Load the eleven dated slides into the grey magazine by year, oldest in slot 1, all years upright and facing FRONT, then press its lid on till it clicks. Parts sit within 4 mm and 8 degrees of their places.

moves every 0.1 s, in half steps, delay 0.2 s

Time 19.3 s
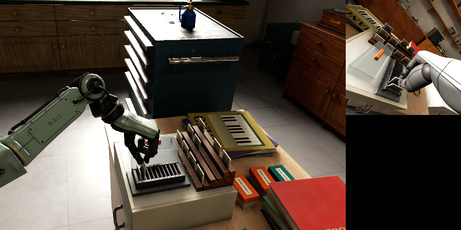C531 R490642426509599490598492516000t520546648i522563650m508554576r487552568e410603352

hold
hold
hold
R502504496503500500500t501508498i501493498
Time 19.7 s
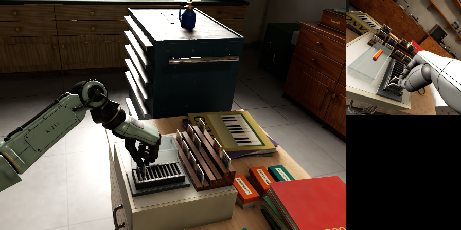C531 R490643425507600498599494514000t520546648i522563650m508554576r487552568e408604348

R502506493506500500500t500503499i500498499
R502506496t500499500i500500499
R500504500i500501500
Rt500499500
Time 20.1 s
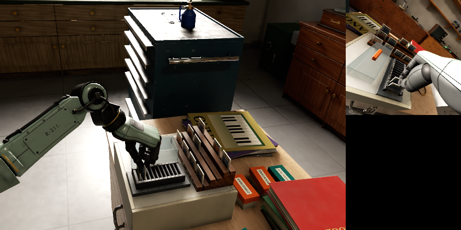C531 R490644424506600500599494514000t519545648i522563650m508554576r487552568e407604347

R500496500t500499500i500501500
R500490500t501496500i500502500
R503484503t500493500i499508499m500499504r500498503
R519482518t500495500m500497505r500497507
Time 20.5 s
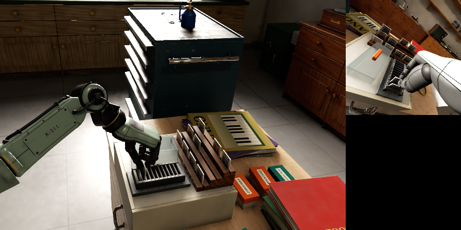C531 R490644424507600500599494514000t519544648i522565650m508554576r487552568e407604347

R536486538t500498500m500497507r500497508
R553492555500498500500t500501500m500500507r500499507
R564498564502498499500i500501501m500501506r500500505
R568500569m500502504r500500503
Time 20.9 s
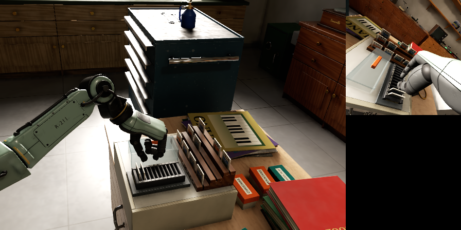C531 R496641430506600500599494514004t519538648i521572650m508551582r487549575e411603352

R566502570502498496500t500501500m500500503
R566504570m500500502
R565506568m500500502r500500501
R557506559503500497500
